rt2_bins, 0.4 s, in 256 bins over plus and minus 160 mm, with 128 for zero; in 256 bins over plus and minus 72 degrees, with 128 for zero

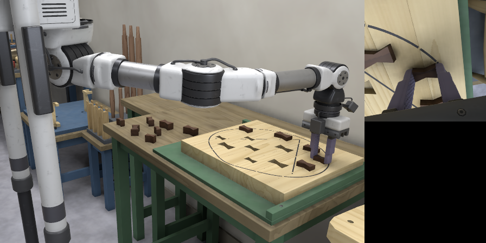R 771 -400 67, 0 0 -100, 0 -100 0, 33. Base. Camera -82 -927 485, 56 76 -33, 81 -59 0

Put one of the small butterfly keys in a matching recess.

0 128 128 130 128 128 128 155 128 128 128
